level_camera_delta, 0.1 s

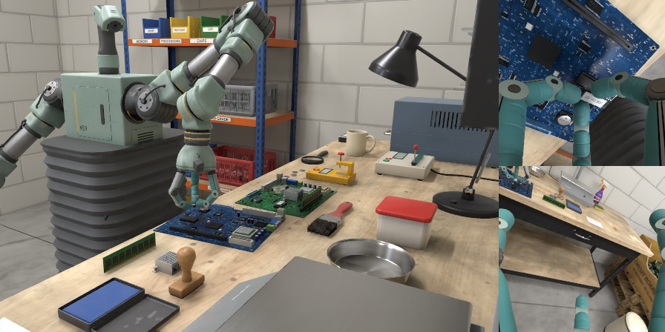R -754 181 1078, 74 7 -67, -67 1 -74, 142, tips 0 -82 147, 71 41 147, -71 41 147. L -122 346 924, -4 99 -10, -77 -9 -63, 13, tips 0 19 132, 9 -5 130, -12 -8 132. Camera 383, 0 25 97, 100 -1 0

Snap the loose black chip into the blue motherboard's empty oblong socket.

R501500500 L499512502504506503487t500495497i500500499m504507496
